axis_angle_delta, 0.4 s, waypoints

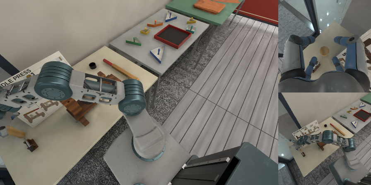R 613 508 189, 43 53 -73, 23 -85 -48, 86, tips 0 -52 158, 52 0 158, 0 53 158, -53 0 157. Base. Camera -7 117 791, 41 -36 -83, -66 -75 0

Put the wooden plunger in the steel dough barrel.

position: 0.7 1.3 -1.9; rotation: 0.63 -0.57 0.52 0.7; gripper: 8.6; thumb: 0.0 0.0 0.0; index: 0.1 0.0 0.0; middle: 0.0 0.0 0.0; ring: 0.0 0.0 0.0
